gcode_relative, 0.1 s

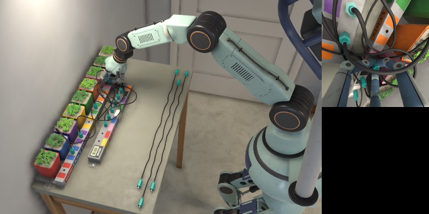R 688 -171 907, 44 -1 -90, 90 -8 44, 7, tips 0 -13 143, 9 5 144, -9 5 144. Base. Camera 214 810 1909, 16 -65 -74, -97 -23 0

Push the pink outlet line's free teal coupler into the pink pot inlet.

G91 G1 X0.0 Y0.0 Z-6.6 A0.0 B0.0 C0.0 S36.2
